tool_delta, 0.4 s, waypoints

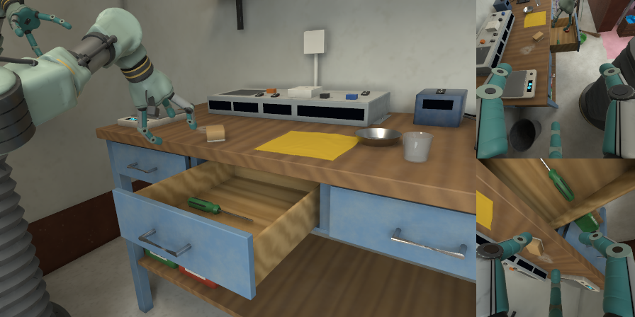R -162 161 760, 25 84 49, -93 7 36, 83, tips 0 -50 147, 43 25 146, -43 25 147. L -588 -61 1067, 66 65 -38, -29 -25 -92, 142, tips 0 82 147, 71 -41 147, -71 -41 147. Camera 380, -2 32 95, 100 6 0

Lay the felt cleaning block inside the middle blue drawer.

R353475575499527507501t500500500i500500500m500500500 L500500499500500500500
